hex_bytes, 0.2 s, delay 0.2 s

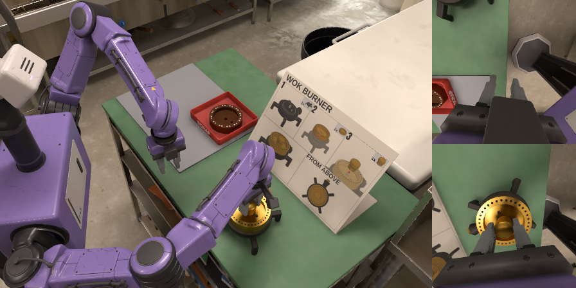R 97 949 590, 0 100 0, -77 0 -64, 39. L -133 910 699, 0 100 0, -90 0 -44, 34. Base. Camera 1056, 0 76 65, 100 0 0

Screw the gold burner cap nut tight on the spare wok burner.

8038048027FF803DCAB15800800800800800800A22800800800
